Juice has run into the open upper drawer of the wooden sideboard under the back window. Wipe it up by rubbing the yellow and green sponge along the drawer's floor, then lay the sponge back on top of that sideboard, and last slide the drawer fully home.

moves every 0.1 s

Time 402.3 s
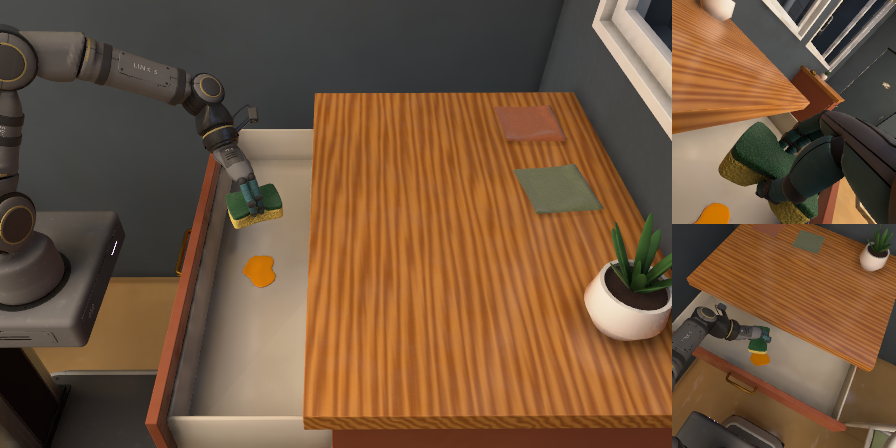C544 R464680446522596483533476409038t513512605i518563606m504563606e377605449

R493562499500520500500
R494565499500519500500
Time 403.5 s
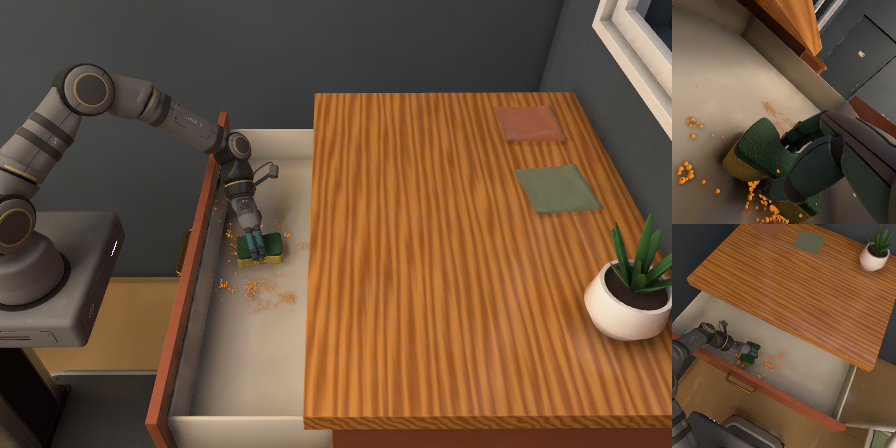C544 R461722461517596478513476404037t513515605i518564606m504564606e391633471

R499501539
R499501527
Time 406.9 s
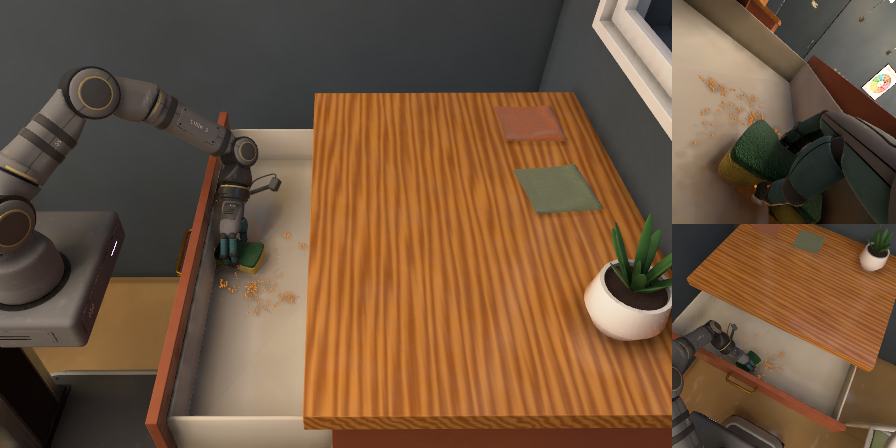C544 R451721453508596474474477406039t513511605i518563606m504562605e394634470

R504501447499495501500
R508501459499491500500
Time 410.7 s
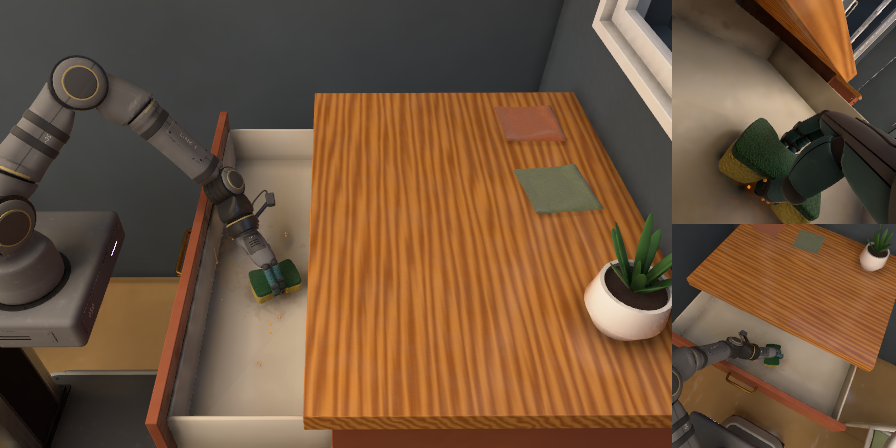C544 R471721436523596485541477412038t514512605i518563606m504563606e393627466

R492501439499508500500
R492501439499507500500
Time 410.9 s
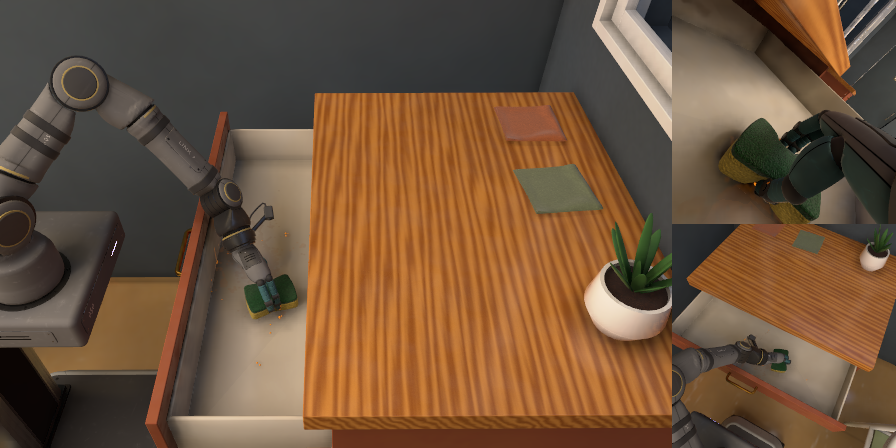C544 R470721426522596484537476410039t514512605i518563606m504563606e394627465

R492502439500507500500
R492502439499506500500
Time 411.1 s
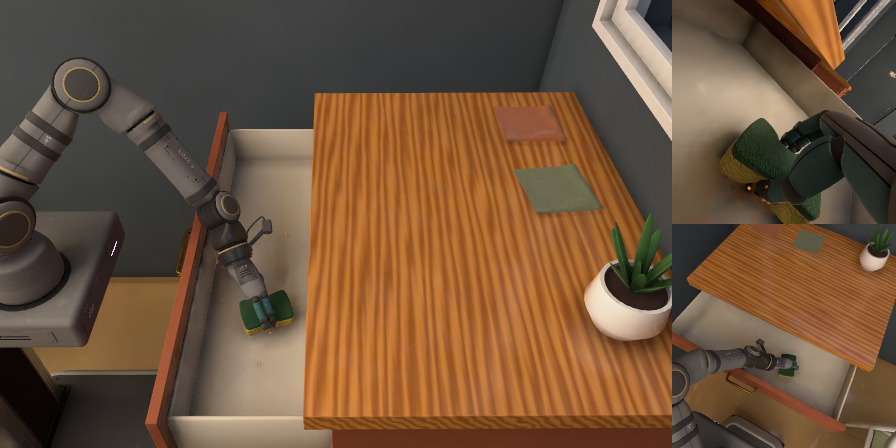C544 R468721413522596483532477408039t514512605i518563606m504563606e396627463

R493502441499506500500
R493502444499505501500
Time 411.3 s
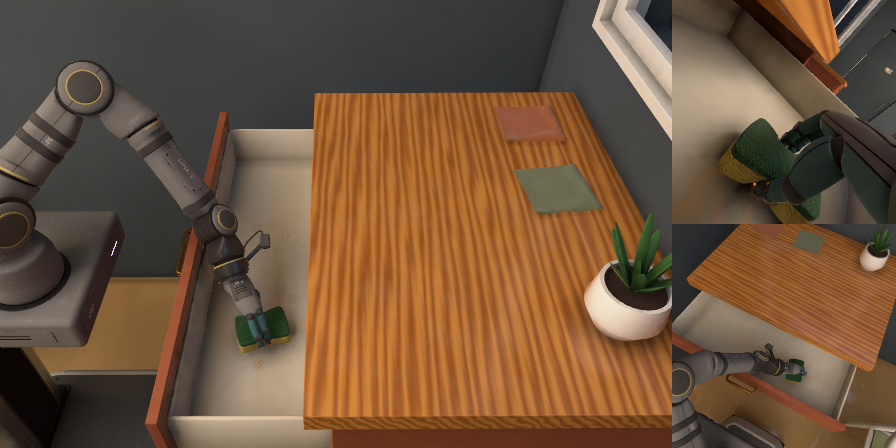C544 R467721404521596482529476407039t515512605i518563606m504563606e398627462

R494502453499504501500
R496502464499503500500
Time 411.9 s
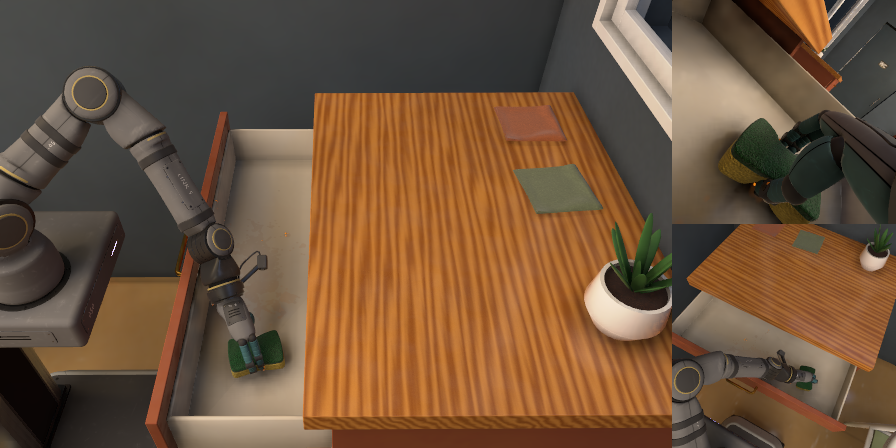C544 R466721393520596481526476406039t515511605i518563606m504563606e402629459

R500502497
hold
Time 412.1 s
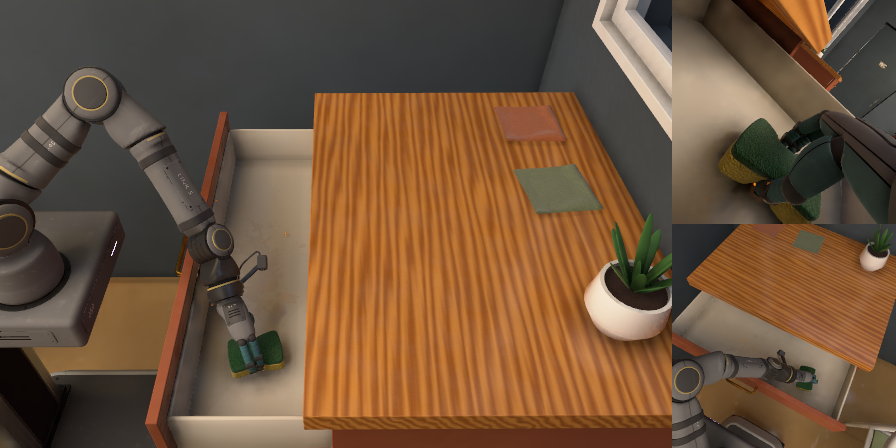C544 R466721393520596481526476406039t514512605i518563606m504563606e402629459

hold
hold
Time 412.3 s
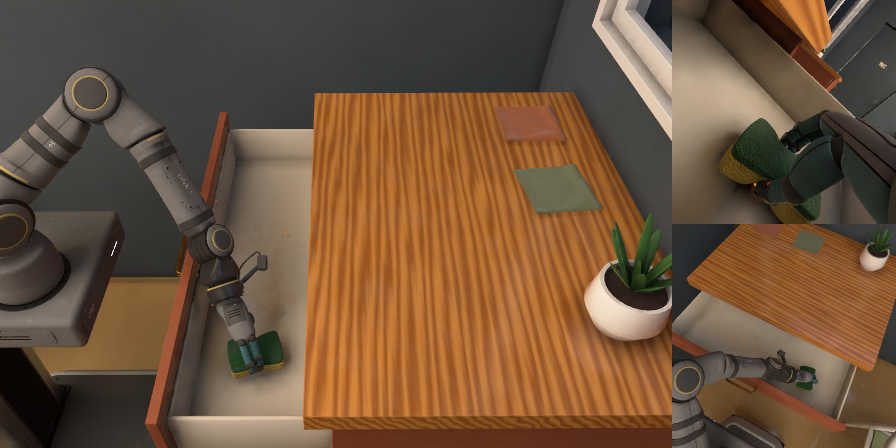C544 R466721393520596481526476406039t514512605i518563606m504563606e402629459

hold
hold
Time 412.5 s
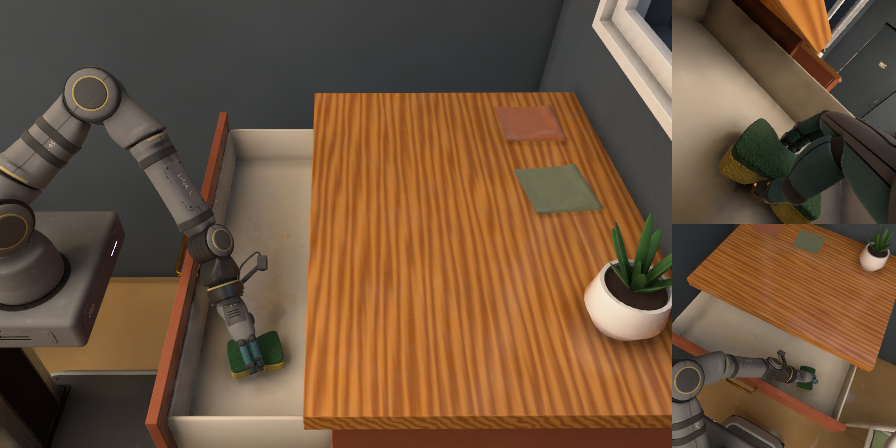C544 R466721393520596481526476406039t514512605i518563606m504563606e402629459

hold
hold
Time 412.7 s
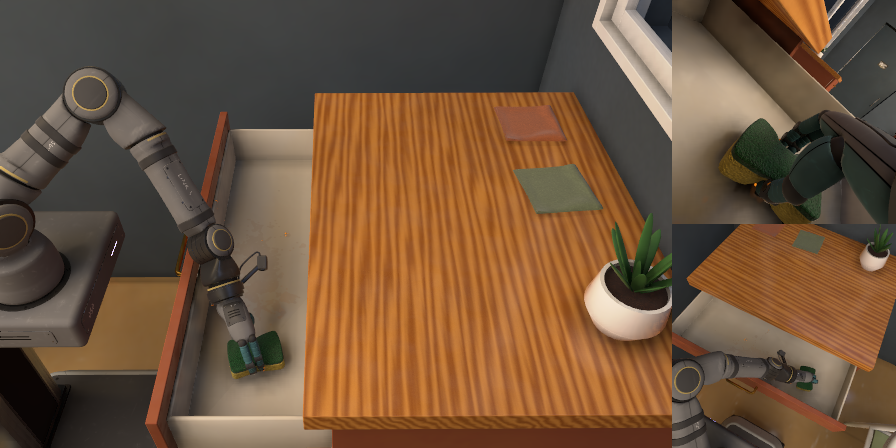C544 R466721393520596481526476406039t514512605i518563606m504563606e402629459

hold
hold
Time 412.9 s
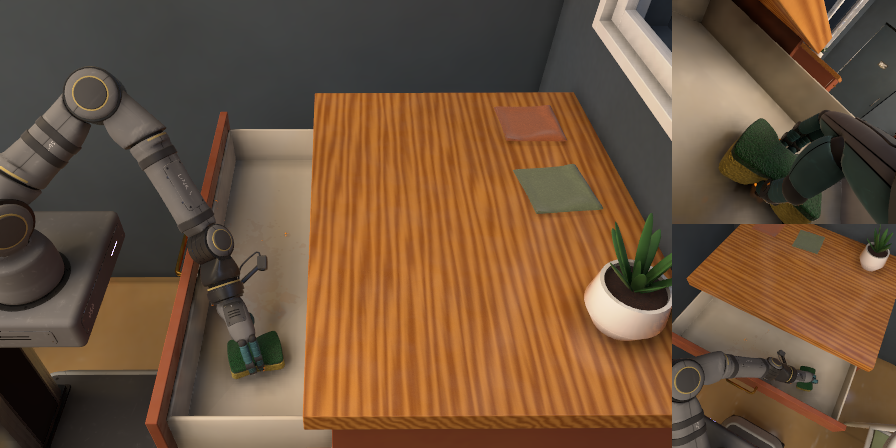C544 R466721393520596481526476406039t514512605i518563606m504563606e402629459

hold
hold
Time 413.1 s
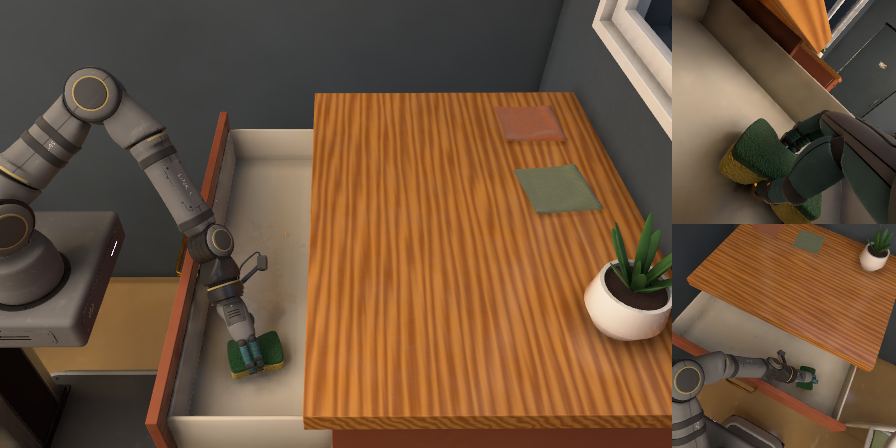C544 R466721393520596481526476406039t514512605i518563606m504563606e402629459

hold
R498491499500502500500e497489493
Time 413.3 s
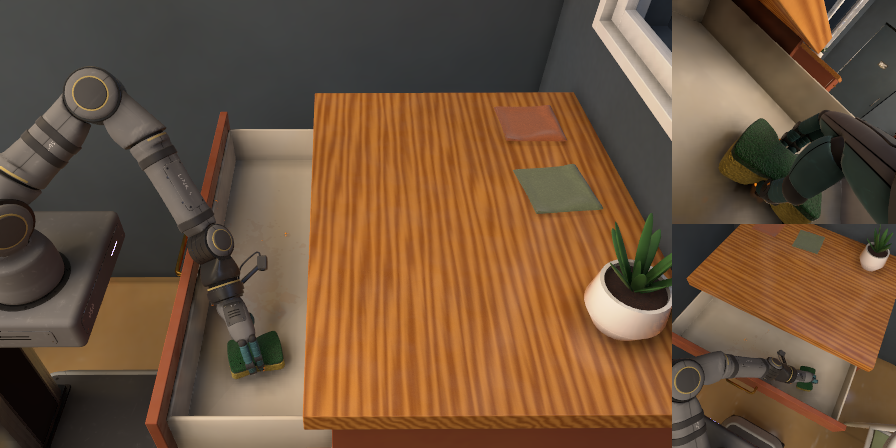C544 R466721393520596481526476406039t514512605i518563606m504563606e402629459

R497478499500504500500
R495459500500506500500
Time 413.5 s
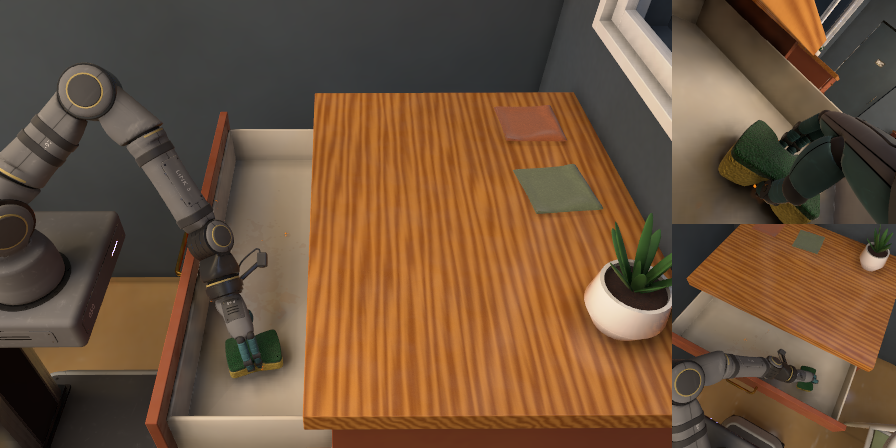C544 R465717392519596481523476406039t513512605i518563606m504563606e401626457

R494445502499506500500
R496436506
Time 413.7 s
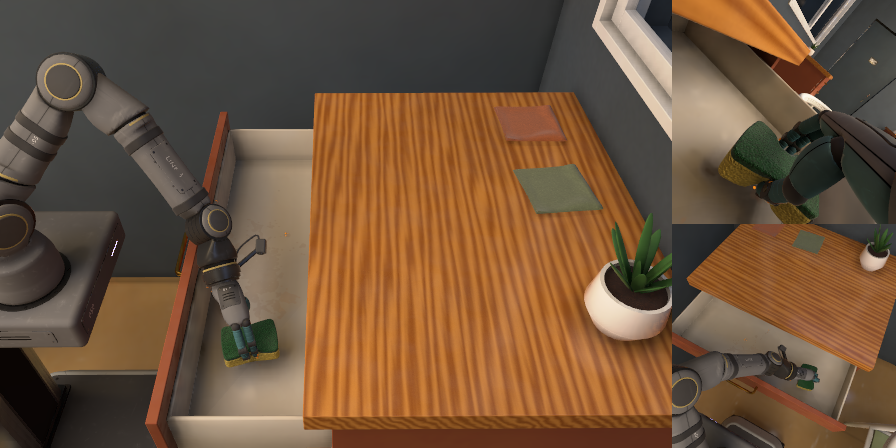C544 R464708393519596480520476405039t513511605i518563606m504563606e397619454

R498433509
R502432512500498501500
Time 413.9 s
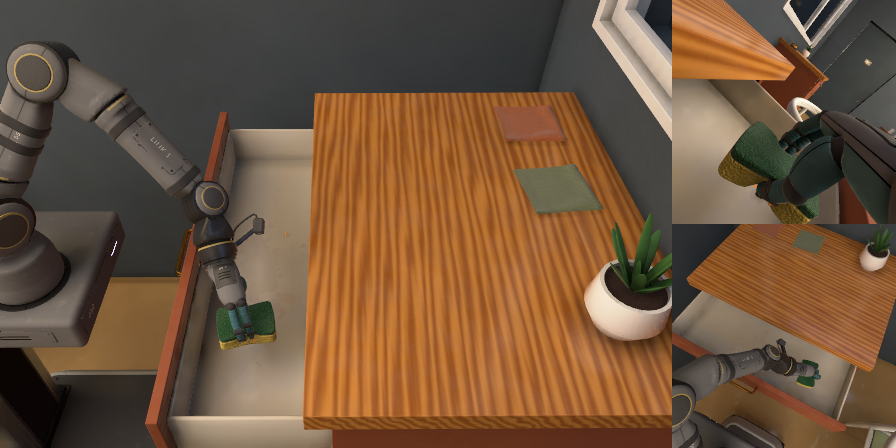C544 R464696395519596479519476405039t513511605i518563606m504563606e390611449

R504433515500496501500
R509437517500493500500
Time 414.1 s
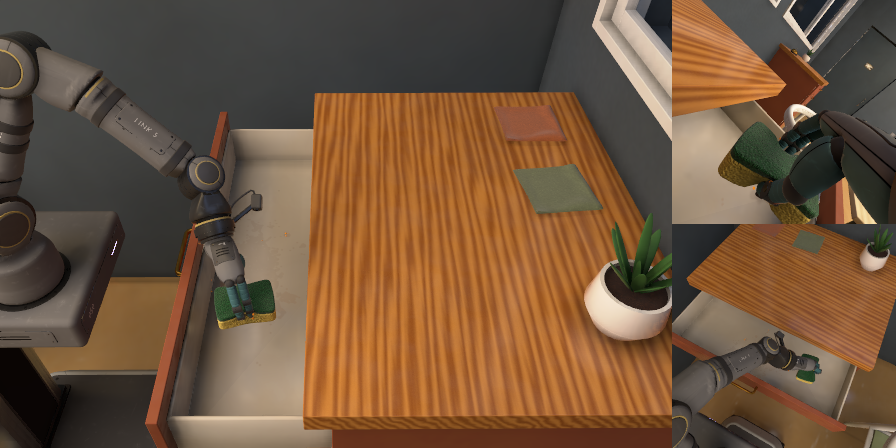C544 R465685398519596480522476406039t513511605i518563606m504563606e384605444

R516444518500491500500
R530458519500486500500
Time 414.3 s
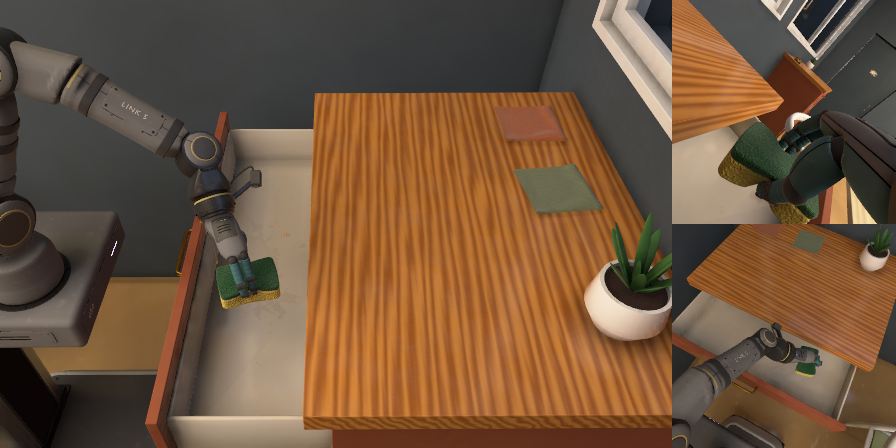C544 R467675401520596481527476407039t513511605i518563606m504563606e379602439

R542473521500483500500
R553487522500479500500
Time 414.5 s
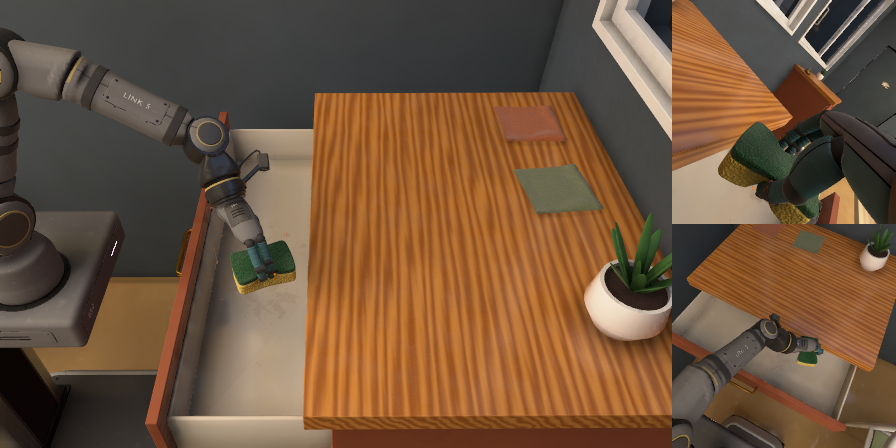C544 R473671404521596483534476409039t513511605i518563606m504563606e379602438

R559495523500477500500
R562499523500476500500
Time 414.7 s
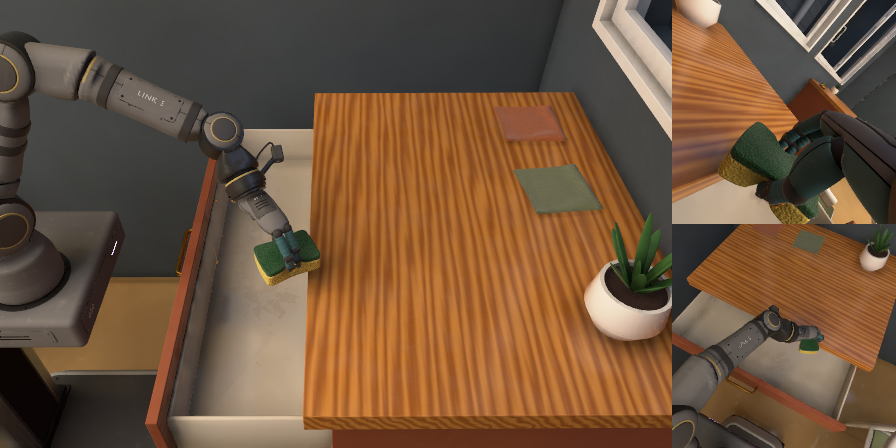C544 R485670409523596486549476416039t513511605i518563606m504563606e384604440

R564500523500476499500
R564501522501476499500
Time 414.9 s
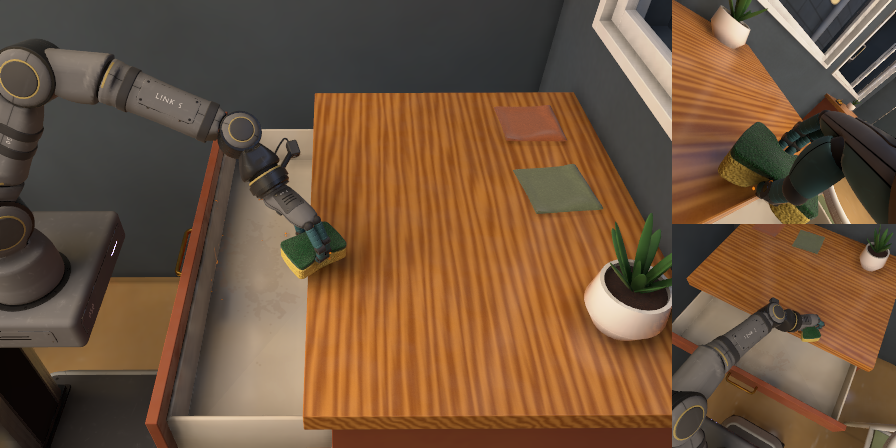C544 R496670413525596489560476424039t513511605i518563606m504563606e390607441

R564501522501475499500
R564501522501475499500
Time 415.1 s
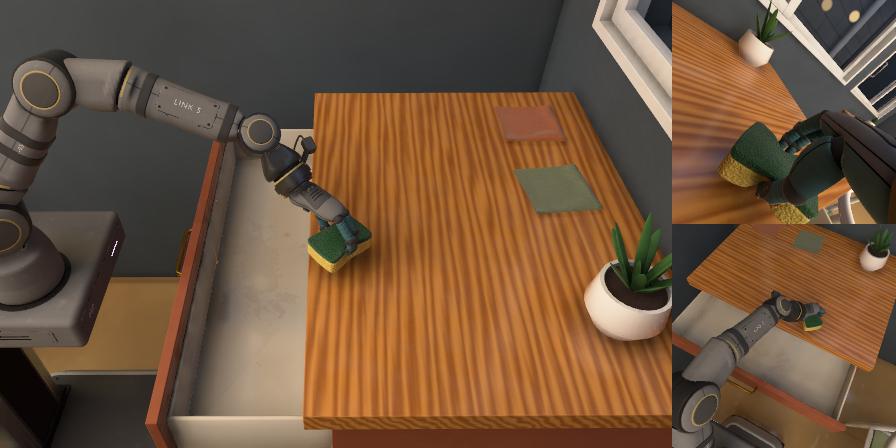C544 R507670417526596493570476433039t513511605i518563606m504563606e396611440

R564500523500475499500
R563500523500476499500
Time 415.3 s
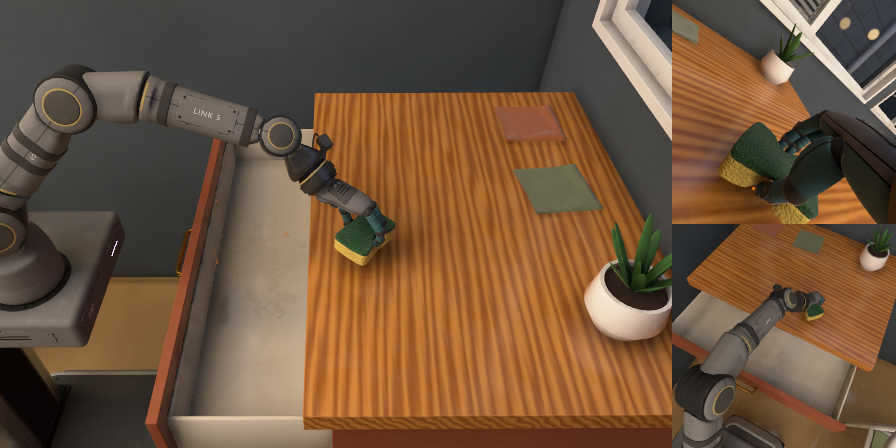C544 R517670421527596497579476444039t513511605i518563606m504563606e403616437

R561501522501476499500
R553507518501479499500
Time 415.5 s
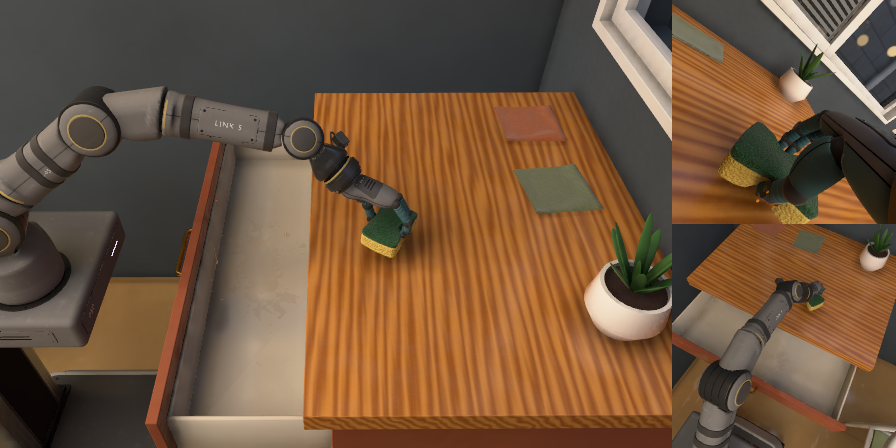C544 R528670426527596501586476455039t513511605i518563606m504563606e411623433

R543514513501484499500
R528521507501490499500
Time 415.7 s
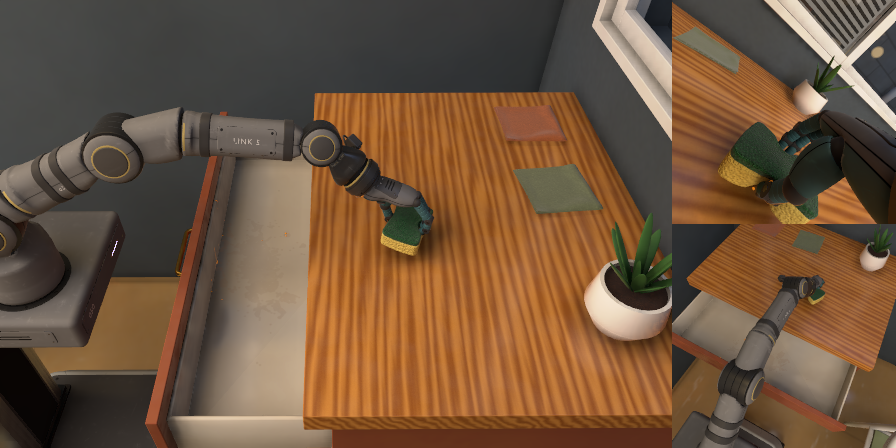C544 R535673428527596503590476463039t513511605i518563606m504563606e418632429

R515524504501494499500
R506518501
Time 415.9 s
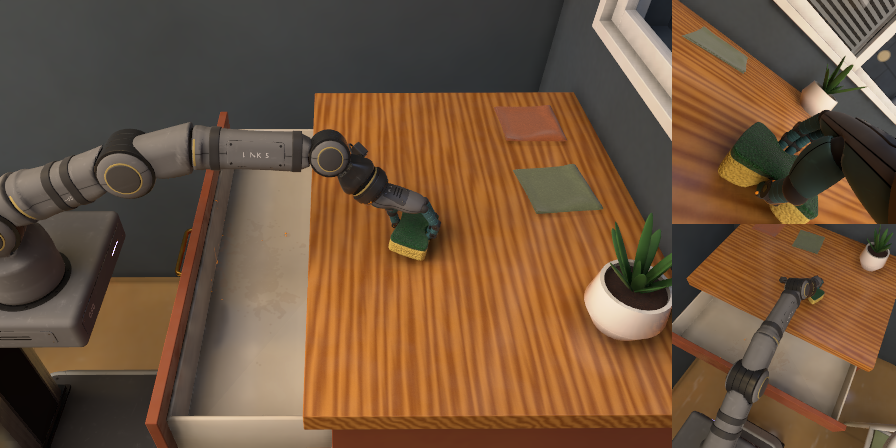C544 R537677428527596504591476466039t513511605i518563606m504563606e421639428

hold
hold
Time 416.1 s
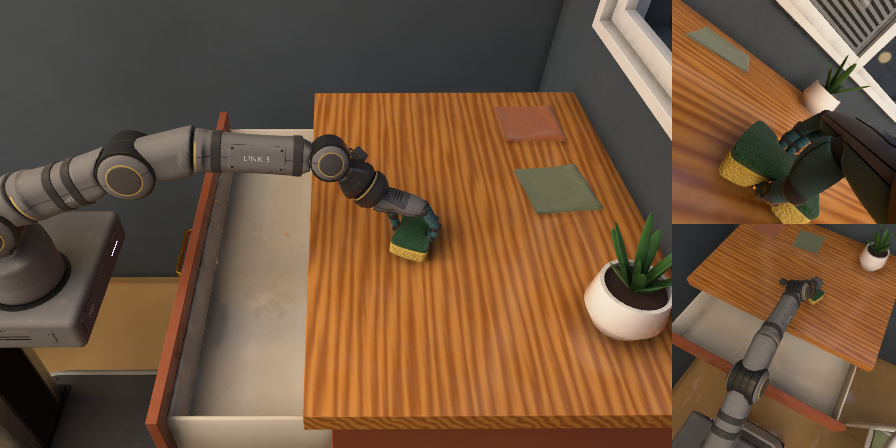C544 R537678428527596505591476467039t513511605i518563606m504563606e421640427

hold
hold
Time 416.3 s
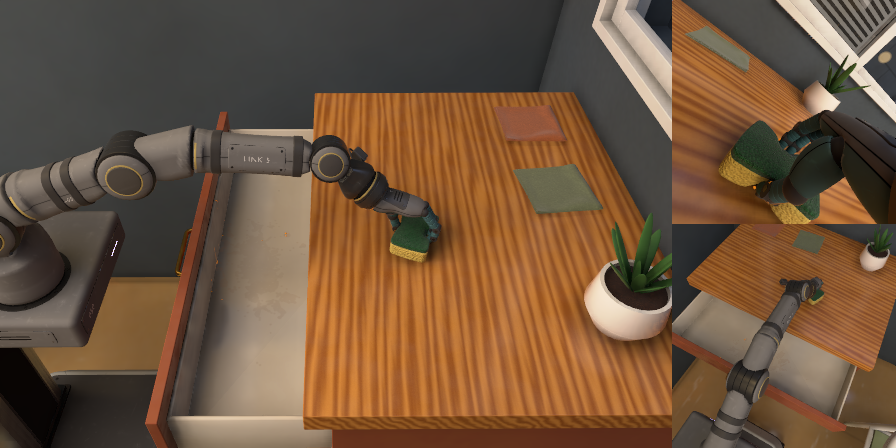C544 R537678428527596505591476467039t513511605i518563606m504563606e421640427

Rt500508500m500497499
Rt500501501i500503501m500504500
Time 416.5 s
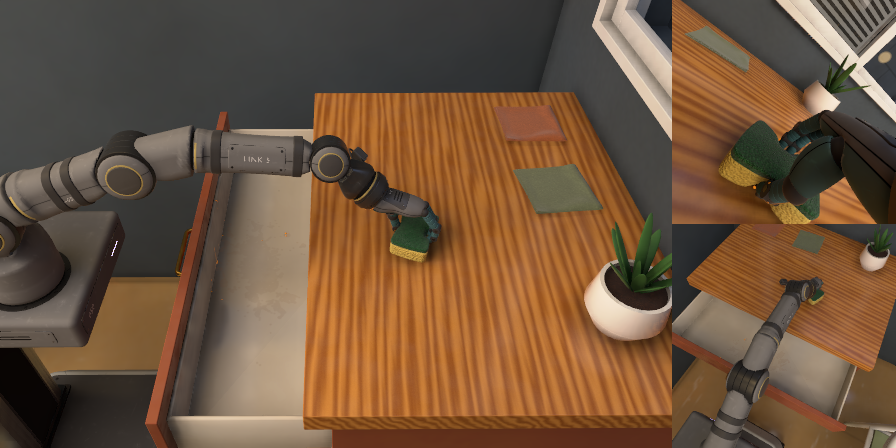C544 R537678428527596505591476467040t513511605i518563606m504563606e421640427

Rt500488501i500516501m500517501
Rt500480498i500524498m500523499
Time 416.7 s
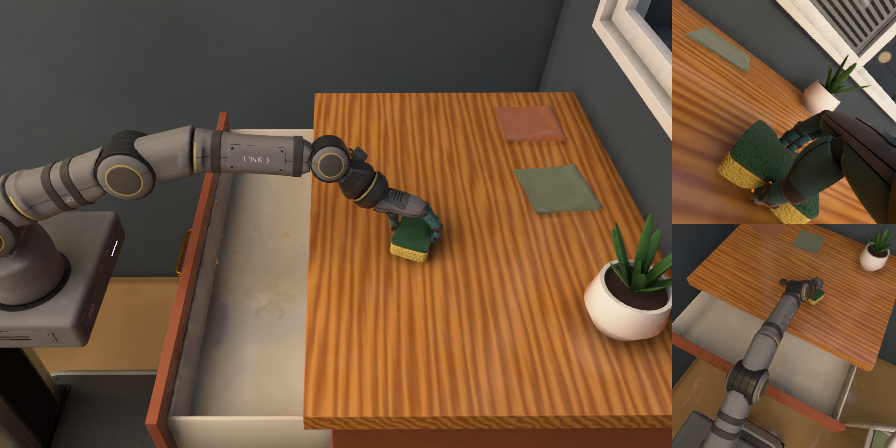C544 R537678428527596505591476467051t512506606i518570607m504570607e421640427

Rt500482497i500521496m500522498
Rt500485497i500512497m500513498
